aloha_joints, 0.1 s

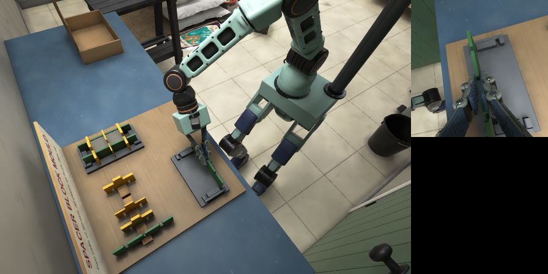R joints 4 33 -20 103 51 66 49, 521 -4 95, 9 56 -82, 98 -18 -1, 6. Torso joints 306. Camera 799 233 798, -40 -36 -84, -72 69 5
[0.062, 0.582, -0.353, 1.798, 0.886, 1.144, 0.850, 0.04, 0.306]

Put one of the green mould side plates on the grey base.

[0.060, 0.592, -0.360, 1.801, 0.902, 1.147, 0.832, 0.00, 0.306]
